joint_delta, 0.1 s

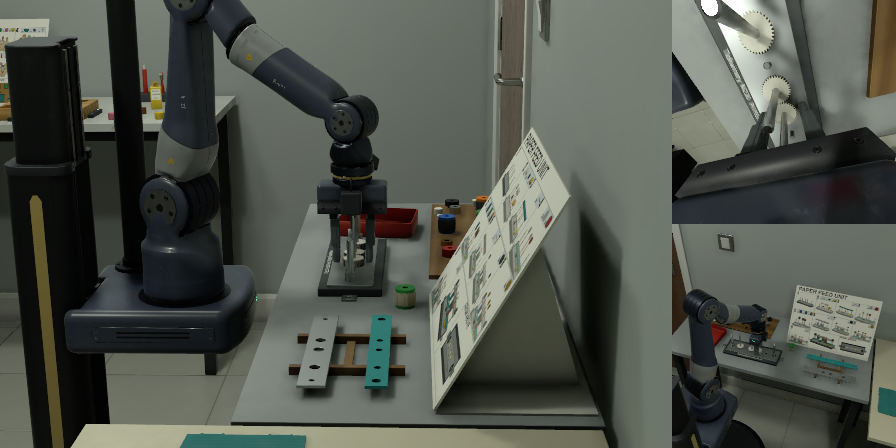R joints 23 15 106 0 60 68, 370 -131 36, -1 0 -100, 100 -1 -1, 42. Torso joints 340. Base. Camera 464 -1880 570, -7 96 -27, 100 6 -2

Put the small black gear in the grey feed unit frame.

R500487488500525500500 B500500500
